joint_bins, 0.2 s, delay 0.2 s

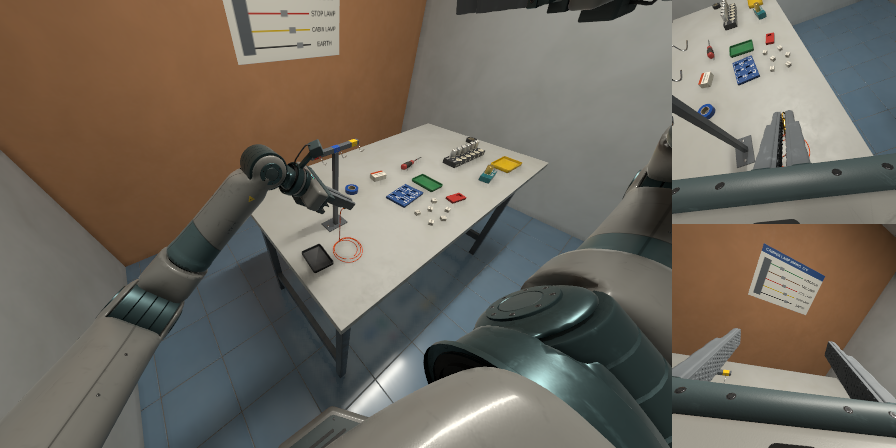R joints 26 87 48 136 -108 91 31, 409 -513 639, 98 -20 -7, -17 -95 25, 128. L joints 64 -8 -56 93 -115 75 -12, 524 -326 233, 0 -77 -64, -99 6 -8, 6. Torso joints 677. Camera 125 -46 608, 63 -38 -68, -52 -86 0

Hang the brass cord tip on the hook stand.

128 128 128 128 128 128 128 255 136 130 134 121 129 129 131 0 128
